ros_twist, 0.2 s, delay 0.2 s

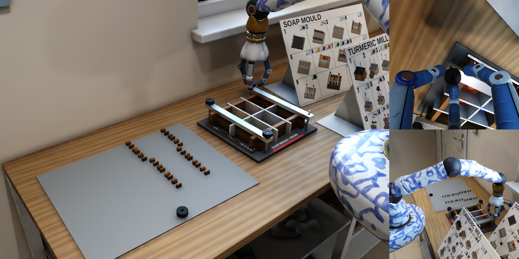R 625 -163 86, -1 -1 -100, -99 12 1, 33, tips 0 -25 146, 22 13 147, -21 12 147. Base. Camera -46 839 662, 57 -62 -54, -73 -68 1

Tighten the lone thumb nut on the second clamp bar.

twist: {linear: {x: 0.006, y: -0.007, z: 0.005}, angular: {x: -0.01, y: 0.00, z: 0.10}}
gripper: {position: 0.010}
thumb: {thumb_x: 0.000, thumb_y: -0.013, thumb_z: 0.001}
index: {index_x: -0.014, index_y: -0.005, index_z: 0.000}
middle: {middle_x: 0.008, middle_y: -0.007, middle_z: 0.000}
cmd_vel: {linear: {x: 0.000, y: 0.000}, angular: {z: 0.00}}
